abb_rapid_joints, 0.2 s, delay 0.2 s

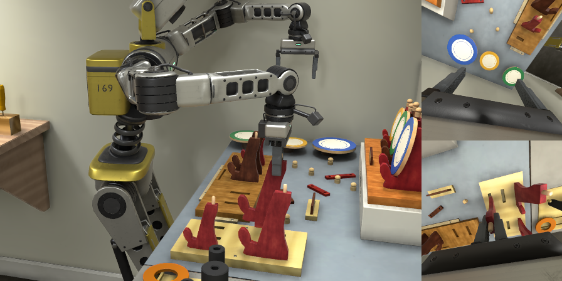R joints 114 74 -112 109 -84 89 45, 396 -365 194, 0 0 -100, -21 -98 0, 11. L joints 121 44 -114 81 -68 92 122, 500 280 291, 0 0 -100, -100 0 0, 110. Torso joints 437. Base. Camera 296 -1525 640, -5 95 -31, 100 5 0
T_ROB_R: MoveAbsJ [114.5,74.3,-112.4,108.6,-83.8,89.0,44.8], vmax, fine, tool0;
T_ROB_R: g_MoveTo 11.4;
T_ROB_L: MoveAbsJ [121.3,44.2,-114.3,80.6,-68.2,92.4,122.0], vmax, fine, tool0;
T_ROB_L: g_MoveTo 110.0;
Set_torso [437.2];
Set_base [0.0,0.0,0.0];

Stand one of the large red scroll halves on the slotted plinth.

T_ROB_R: MoveAbsJ [116.0,65.0,-112.9,120.4,-80.5,85.3,64.8], vmax, fine, tool0;
T_ROB_R: g_MoveTo 0.2;
Set_base [-0.2,0.0,0.0];
